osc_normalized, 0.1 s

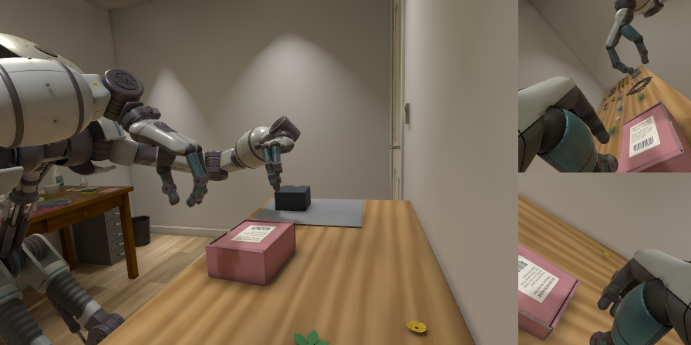R 665 -152 206, 5 0 -100, 99 -10 5, 33, tips 21 31 153, 30 85 155, 6 85 155. L 779 140 178, 15 -51 -85, -5 85 -52, 8, tips 22 -38 153, 23 -78 155, 9 -55 93. Base. Camera 1033 -728 351, -32 93 -16, 95 32 -6

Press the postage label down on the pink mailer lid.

[0.000, 0.000, 0.000, 0.000, 0.000, 0.000, 0.43, 0.000, 0.000, 0.000, 0.000, 0.000, 0.000, 0.000, 0.000, 0.000, 0.000, 0.000, 0.000, 0.000, 0.000, 0.000, 0.87, 0.000, 0.000, 0.000, 0.000, 0.000, 0.000, 0.000, 0.000, 0.000, 0.000, 0.000, 0.000]
